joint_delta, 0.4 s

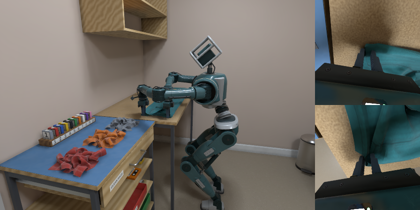R joints 99 -14 -99 86 -80 83 99, 317 150 815, 0 -5 -100, -1 -100 5, 18. L joints 90 33 -92 86 92 -85 -128, 520 145 816, 1 -6 -100, 0 -100 6, 18. Torso joints 255. Base. Camera -27 1527 1303, 29 -92 -27, -96 -29 -2

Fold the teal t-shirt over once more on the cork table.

R499510497512499498502490 L497491499495499501506490 B500500500
